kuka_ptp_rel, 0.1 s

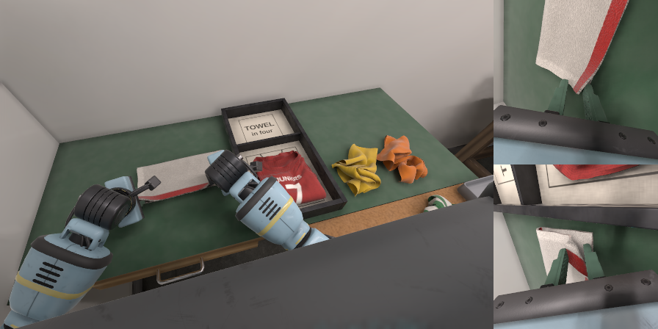R joints 37 -2 -34 91 -9 -81 113, 540 -51 831, 57 1 -82, -80 -20 -56, 26. L joints 34 24 -34 107 9 -79 -46, 520 195 835, 59 1 -81, -80 -11 -58, 26. Torso joints 482. Base. Head -15 52. Camera 131 -20 1397, 59 -16 -79, -26 -97 0

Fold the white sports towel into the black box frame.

R: PTP_REL {A1 -0.47, A2 0.10, A3 -0.09, A4 0.92, A5 -0.17, A6 -0.48, A7 -0.01}
R: GRIP(31.4)
L: PTP_REL {A1 -0.42, A2 0.20, A3 -0.02, A4 0.91, A5 -0.15, A6 -0.46, A7 0.23}
L: GRIP(31.2)
